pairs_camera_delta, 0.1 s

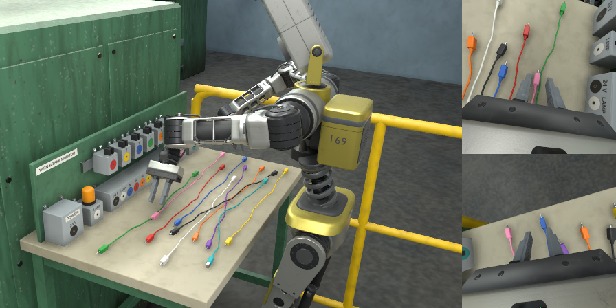R 34 -29 1987, 22 56 80, 90 20 -40, 29. L -240 149 1561, -26 94 -20, -93 -19 32, 29. Base. Camera 809, 6 -92 -38

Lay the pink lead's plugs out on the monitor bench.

R: position x=-37 y=-8 z=+26 rotation rx=+0.2 ry=-3.2 rz=-0.7 | L: position x=-2 y=+2 z=+3 rotation rx=+0.1 ry=-0.3 rz=+0.0 | base forward=+0 left=+0 turn_left=+0.0
